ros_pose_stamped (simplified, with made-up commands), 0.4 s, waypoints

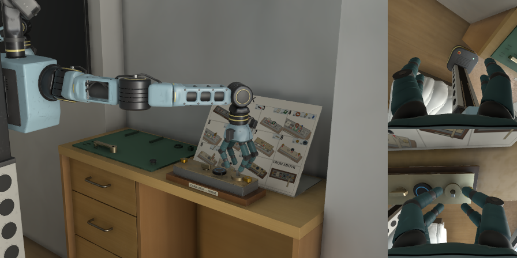R 293 -729 102, 2 0 -100, -11 -99 0, 33, tips 19 -25 131, 19 25 131, -19 25 131, -19 -25 131. L 299 300 257, 0 0 -100, 39 -92 0, 112, tips 19 66 131, 19 -66 131, -19 -66 131, -19 66 131. Base. Camera -931 -1423 613, 79 55 -27, 58 -82 0
right_pose: {position: {x: 0.2931, y: -0.7285, z: 0.1024}, orientation: {x: -0.998, y: 0.055, z: -0.011, w: 0.000}}
right_gripper: {position: 0.0330}
right_thumb: {thumb_x: 0.0186, thumb_y: -0.0245, thumb_z: 0.1306}
right_index: {index_x: 0.0186, index_y: 0.0247, index_z: 0.1306}
right_middle: {middle_x: -0.0186, middle_y: 0.0252, middle_z: 0.1311}
right_ring: {ring_x: -0.0186, ring_y: -0.0248, ring_z: 0.1308}
left_pose: {position: {x: 0.2995, y: 0.3002, z: 0.2566}, orientation: {x: -0.980, y: -0.198, z: -0.001, w: 0.001}}
left_gripper: {position: 0.1117}
left_thumb: {thumb_x: 0.0186, thumb_y: 0.0661, thumb_z: 0.1310}
left_index: {index_x: 0.0186, index_y: -0.0661, index_z: 0.1310}
left_middle: {middle_x: -0.0186, middle_y: -0.0661, middle_z: 0.1310}
left_ring: {ring_x: -0.0186, ring_y: 0.0661, ring_z: 0.1310}
base: {forward: 0.0000, left: 0.0000, turn_left: 0.000}

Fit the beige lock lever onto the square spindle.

right_pose: {position: {x: 0.3003, y: -0.6867, z: 0.1124}, orientation: {x: -0.994, y: 0.109, z: -0.010, w: 0.000}}
right_gripper: {position: 0.0210}
right_thumb: {thumb_x: 0.0186, thumb_y: -0.0205, thumb_z: 0.1301}
right_index: {index_x: 0.0186, index_y: 0.0187, index_z: 0.1296}
right_middle: {middle_x: -0.0186, middle_y: 0.0182, middle_z: 0.1296}
right_ring: {ring_x: -0.0186, ring_y: -0.0188, ring_z: 0.1298}
left_pose: {position: {x: 0.2988, y: 0.3010, z: 0.2565}, orientation: {x: -0.981, y: -0.193, z: 0.003, w: 0.001}}
base: {forward: -0.0001, left: -0.0002, turn_left: 0.000}
